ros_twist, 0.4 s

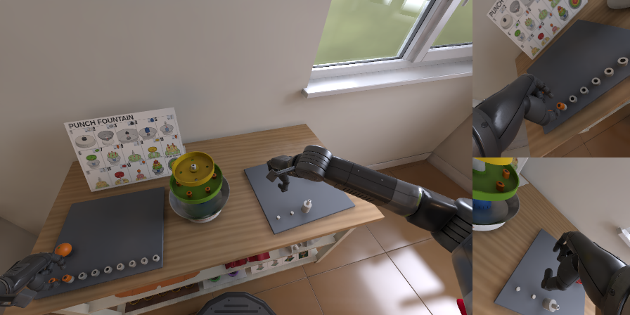R 474 -139 918, 0 0 -100, 94 35 0, 25, tips 16 19 106, 16 75 107, 6 44 74, -10 41 66, -21 39 60. L 209 519 821, 1 0 -100, -99 -12 -1, 15, tips 15 -26 124, 16 -70 126, 6 -44 74, -9 -40 66, -22 -39 59. Base. Head 0 46. Camera 72 1 1459, 69 0 -72, 0 -100 0

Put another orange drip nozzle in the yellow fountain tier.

right_twist: {linear: {x: 0.000, y: 0.000, z: 0.000}, angular: {x: 0.00, y: 0.00, z: 0.00}}
right_gripper: {position: 0.025}
right_thumb: {thumb_x: 0.000, thumb_y: 0.000, thumb_z: 0.000}
right_index: {index_x: 0.000, index_y: 0.000, index_z: 0.000}
right_middle: {middle_x: 0.000, middle_y: 0.000, middle_z: 0.000}
right_ring: {ring_x: 0.000, ring_y: 0.000, ring_z: 0.000}
right_little: {little_x: 0.000, little_y: 0.000, little_z: 0.000}
left_twist: {linear: {x: -0.001, y: -0.001, z: -0.055}, angular: {x: 0.00, y: 0.02, z: 0.00}}
left_gripper: {position: 0.015}
left_thumb: {thumb_x: 0.000, thumb_y: 0.000, thumb_z: 0.000}
left_index: {index_x: 0.000, index_y: 0.000, index_z: 0.000}
left_middle: {middle_x: 0.000, middle_y: 0.000, middle_z: 0.000}
left_ring: {ring_x: 0.000, ring_y: 0.000, ring_z: 0.000}
left_little: {little_x: 0.000, little_y: 0.000, little_z: 0.000}
cmd_vel: {linear: {x: 0.000, y: 0.000}, angular: {z: 0.000}}
head: {pan: 0.00, tilt: 0.00}
